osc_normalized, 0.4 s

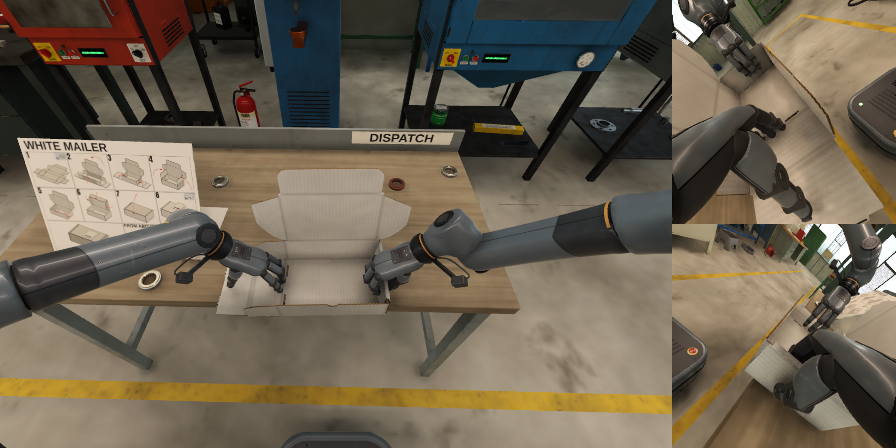R 459 -113 835, 1 8 -100, -9 99 8, 7, tips 17 38 122, 25 61 124, 6 61 123, -14 59 120. L 475 197 822, 1 7 -100, -2 100 7, 96, tips 17 13 122, 29 -106 123, 6 -107 124, -18 -107 121. Base. Head 0 50. Camera 125 1 1466, 64 0 -76, 0 -100 0

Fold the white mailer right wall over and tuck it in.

[0.000, -0.012, 0.016, 0.366, 0.033, 0.002, 0.99, 0.000, 0.000, 0.000, 0.000, 0.000, 0.000, 0.000, 0.000, 0.000, 0.000, 0.000, 0.000, 0.001, -0.006, -0.003, 0.004, -0.001, -0.001, -1.00, 0.000, 0.000, 0.000, 0.000, 0.000, 0.000, 0.000, -0.007, 0.000, 0.000, 0.000, 0.000, 0.000, 0.000, 0.000, 0.000, 0.000]
